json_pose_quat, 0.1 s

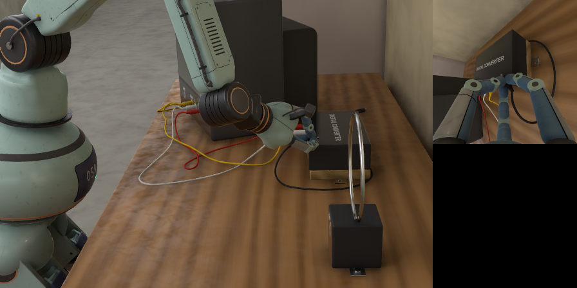R 548 -55 98, 64 59 -50, -36 -34 -87, 4, tips 0 -7 144, 10 3 145, -12 4 145. Base. Camera 480 -1315 569, -9 93 -35, 100 8 -6
{"arm": {"position": [0.548, -0.055, 0.098], "rotation": [0.461, -0.793, 0.345, -0.200], "gripper": 0.004, "thumb": [0.000, -0.007, 0.144], "index": [0.010, 0.003, 0.145], "middle": [-0.012, 0.004, 0.145]}, "base": [0.000, 0.000, 0.000]}

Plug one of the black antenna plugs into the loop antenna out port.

{"arm": {"position": [0.548, -0.055, 0.094], "rotation": [0.469, -0.788, 0.344, -0.202], "gripper": 0.000, "thumb": [0.000, -0.006, 0.143], "index": [-0.002, 0.001, 0.140], "middle": [-0.001, 0.002, 0.140]}}
